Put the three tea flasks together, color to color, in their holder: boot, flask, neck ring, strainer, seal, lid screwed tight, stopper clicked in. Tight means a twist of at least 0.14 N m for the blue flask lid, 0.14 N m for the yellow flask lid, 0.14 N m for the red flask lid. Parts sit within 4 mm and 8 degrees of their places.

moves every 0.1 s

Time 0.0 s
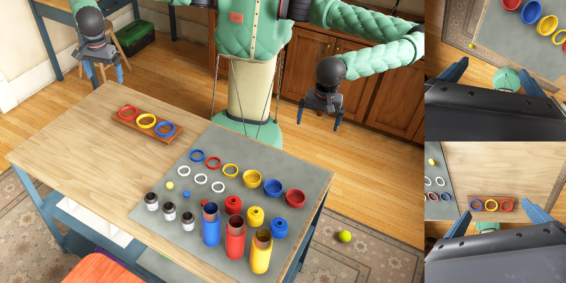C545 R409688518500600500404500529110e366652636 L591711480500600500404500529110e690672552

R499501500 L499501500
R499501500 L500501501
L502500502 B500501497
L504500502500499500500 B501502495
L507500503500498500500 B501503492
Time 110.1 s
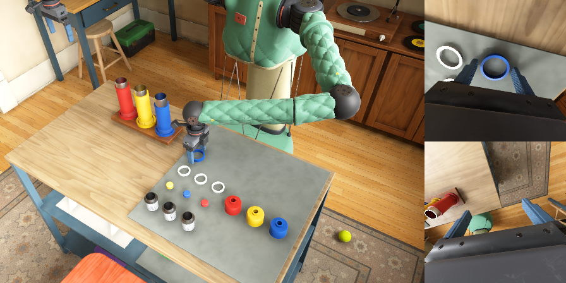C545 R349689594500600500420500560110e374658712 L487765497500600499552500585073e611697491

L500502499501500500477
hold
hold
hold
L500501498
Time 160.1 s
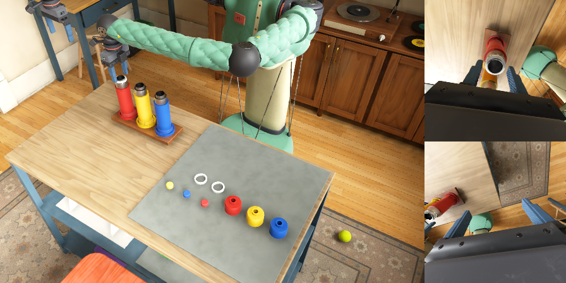C545 R349689594500600500420500560110e374657711 L410714557500600500552500585054e528670514

L500504498
L500504499
L500504499
L500504499
hold
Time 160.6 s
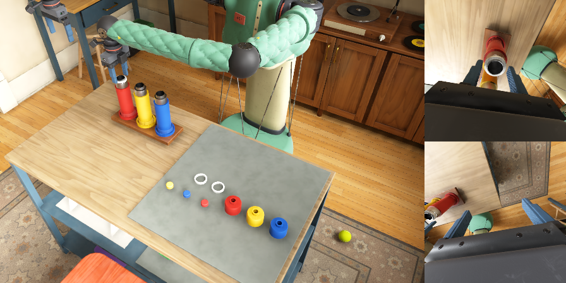C545 R349689594500600500420500560110e374657711 L410715557500600500552500585054e528671514

L500503498
hold
hold
L500501499
hold
hold
hold
L500501499
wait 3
L501495498
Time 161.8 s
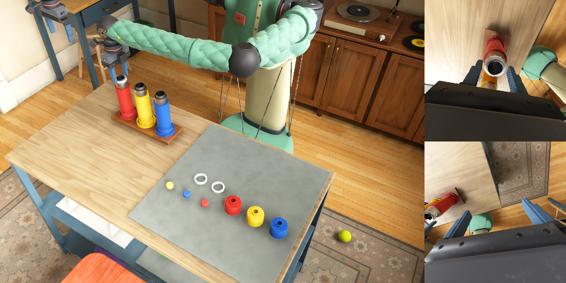C545 R349689594500600500420500560110e374657711 L410715557500600500552500585054e528671514

L502489496e502487501
L506482486e507484498
L512480475500500500508e515484493
L520484461e525490486
L526492453e532494482
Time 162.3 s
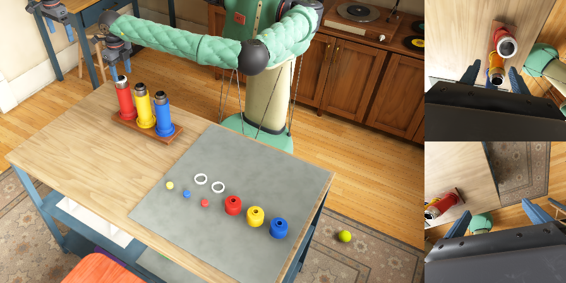C545 R349689594500600500420500560110e374657711 L417706545500600500552501585062e535666511

L529502449e534499481
L530508450e536503481
L531514451e538506481
L532517452e539507482
L533522455e537507484
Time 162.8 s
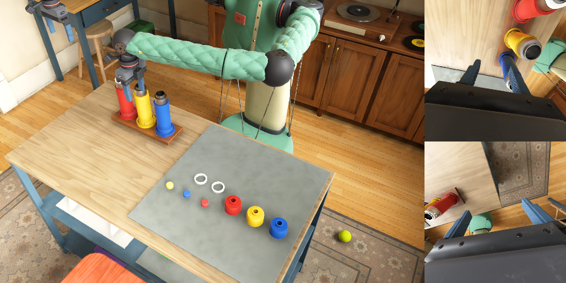C545 R349689594500600500420500560110e374657712 L433711521500600500552500585062e554670501

L533524456e539509485
L533525457e539511486
Re500504507 L534527459e539511488
L535529461e539510489
L537529461e540511490
